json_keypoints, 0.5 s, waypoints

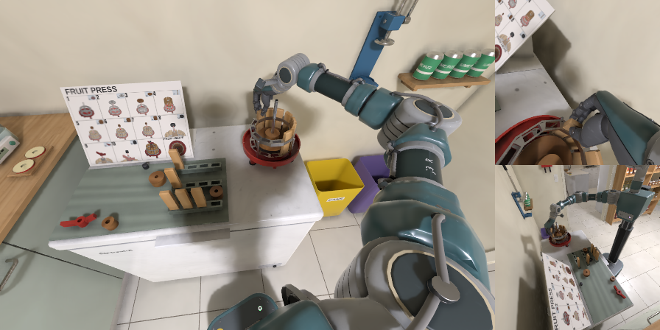R 652 -367 173, 3 4 -100, 99 11 4, 7, tips 15 34 124, 24 56 126, 6 57 125, -10 40 63, -21 38 55. Base. Camera 122 -40 601, 56 -29 -77, -46 -89 0
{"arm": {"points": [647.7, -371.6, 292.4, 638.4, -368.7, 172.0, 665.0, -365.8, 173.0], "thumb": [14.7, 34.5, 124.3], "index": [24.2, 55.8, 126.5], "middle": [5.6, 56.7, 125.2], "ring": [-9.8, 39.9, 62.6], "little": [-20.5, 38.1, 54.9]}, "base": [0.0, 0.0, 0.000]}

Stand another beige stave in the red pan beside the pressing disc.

{"arm": {"points": [649.5, -371.8, 291.4, 636.7, -369.0, 171.1, 669.1, -365.7, 172.1], "thumb": [14.9, 31.3, 124.7], "index": [24.5, 59.6, 126.8], "middle": [5.7, 60.4, 125.6], "ring": [-10.0, 40.1, 62.7], "little": [-20.2, 38.1, 55.1]}, "base": [-0.1, -0.6, 0.000]}
